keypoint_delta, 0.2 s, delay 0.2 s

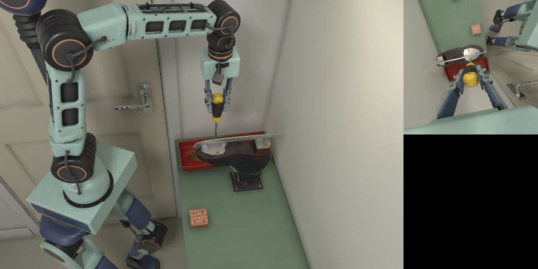R 46 698 711, -1 100 0, -99 -1 -17, 32. Base. Camera 1891, 0 76 65, 100 0 0

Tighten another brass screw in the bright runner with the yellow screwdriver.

R500502500469500492530500508 B500500500
